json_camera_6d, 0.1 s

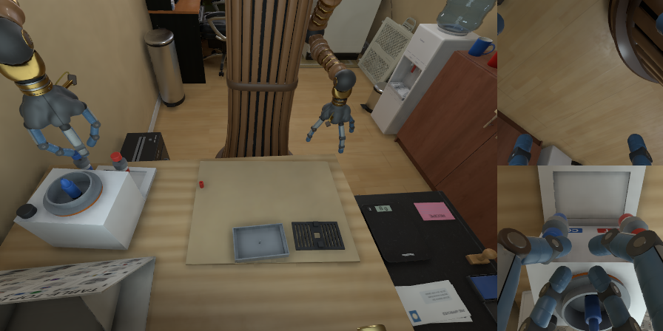R -481 -55 660, -4 65 76, 69 57 -45, 34, tips 0 -27 179, 27 0 179, 0 27 179, -27 0 179. L 394 -151 1121, 7 64 76, -97 21 -9, 195, tips 0 110 179, 110 0 179, 0 -110 179, -110 0 179. Base. Camera 1492, 4 -65 -76
{"right": {"position": [-0.481, -0.055, 0.660], "rotation": [0.723, -0.504, 0.472, 0.689, 0.568, -0.450], "gripper": 0.034, "thumb": [0.000, -0.027, 0.179], "index": [0.027, 0.000, 0.179], "middle": [0.000, 0.027, 0.179], "ring": [-0.027, 0.000, 0.179]}, "left": {"position": [0.394, -0.151, 1.121], "rotation": [0.217, 0.736, -0.642, -0.974, 0.210, -0.089], "gripper": 0.195, "thumb": [0.000, 0.110, 0.179], "index": [0.110, 0.000, 0.179], "middle": [0.000, -0.110, 0.179], "ring": [-0.110, 0.000, 0.179]}, "base": [0.000, 0.000, 0.000]}

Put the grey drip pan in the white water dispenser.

{"right": {"position": [-0.431, -0.044, 0.652], "rotation": [0.715, -0.513, 0.476, 0.698, 0.562, -0.444], "gripper": 0.013, "thumb": [0.000, -0.021, 0.176], "index": [0.018, 0.000, 0.175], "middle": [0.000, 0.018, 0.175], "ring": [-0.017, 0.000, 0.174]}, "left": {"position": [0.395, -0.150, 1.121], "rotation": [0.217, 0.736, -0.642, -0.974, 0.210, -0.089], "gripper": 0.195, "thumb": [0.000, 0.110, 0.179], "index": [0.110, 0.000, 0.179], "middle": [0.000, -0.110, 0.179], "ring": [-0.110, 0.000, 0.179]}, "base": [0.000, 0.000, 0.000]}
